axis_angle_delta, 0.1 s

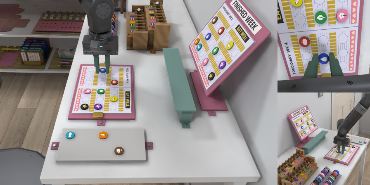R 511 87 44, 0 0 -100, -99 15 0, 22. Camera 482 -629 564, 17 73 -66, 98 -18 5

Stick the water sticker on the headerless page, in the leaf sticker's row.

position: -0.1 0.4 -0.1; rotation: 1.00 -0.06 0.02 0.2; gripper: 2.2
